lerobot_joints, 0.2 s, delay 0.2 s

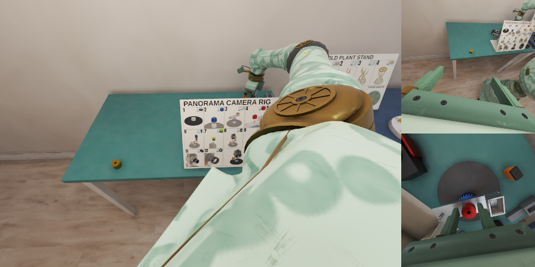R joints 56 83 -87 44 134 -75 151, 269 -750 113, 0 0 -100, 10 -100 0, 42. L joints 69 67 -41 92 -92 99 -79, 490 311 424, 23 -72 -65, -96 -29 -2, 110. Torso joints 402. Base. Head -54 50. Camera 90 -62 634, 37 -52 -77, -81 -58 0
{"right_j1.pos": 56.0, "right_j2.pos": 82.8, "right_j3.pos": -86.8, "right_j4.pos": 44.2, "right_j5.pos": 134.5, "right_j6.pos": -74.5, "right_j7.pos": 150.8, "right_grip.pos": 38, "left_j1.pos": 68.6, "left_j2.pos": 66.6, "left_j3.pos": -40.9, "left_j4.pos": 92.3, "left_j5.pos": -92.2, "left_j6.pos": 98.8, "left_j7.pos": -78.9, "left_grip.pos": 100, "t1.pos": 402.0, "forward.pos": 0.0, "left.pos": 0.0, "turn_left.pos": 0.0, "pan.pos": -54.3, "tilt.pos": 50.5}

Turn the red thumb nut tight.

{"right_j1.pos": 52.0, "right_j2.pos": 82.6, "right_j3.pos": -81.5, "right_j4.pos": 43.6, "right_j5.pos": 133.8, "right_j6.pos": -75.6, "right_j7.pos": 98.6, "right_grip.pos": 38, "left_j1.pos": 68.6, "left_j2.pos": 66.6, "left_j3.pos": -40.9, "left_j4.pos": 92.3, "left_j5.pos": -92.2, "left_j6.pos": 98.8, "left_j7.pos": -78.9, "left_grip.pos": 100, "t1.pos": 402.0, "forward.pos": 0.0, "left.pos": 0.0, "turn_left.pos": 0.0, "pan.pos": -54.3, "tilt.pos": 50.5}
